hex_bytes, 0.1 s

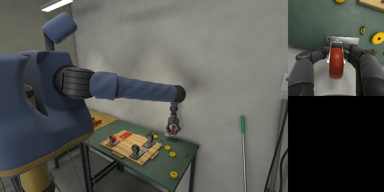R 288 730 1315, 3 100 8, -90 0 44, 30, tips 0 -26 175, 15 26 177, -15 26 177. Base. Camera 826, 0 26 97, 100 1 0

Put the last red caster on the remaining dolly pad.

81F8EA7AC7CA709754E6A800800800800800800800800800800800800
